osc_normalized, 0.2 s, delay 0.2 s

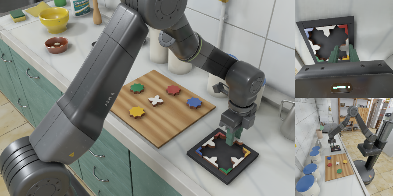R 610 -123 49, 0 0 -100, 100 2 0, 27. Base. Camera -22 -480 773, 49 60 -63, 76 -65 -2

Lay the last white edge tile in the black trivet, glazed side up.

[0.001, 0.001, -0.057, 0.000, 0.000, 0.000, 1.00, 0.000, 0.000, 0.000]
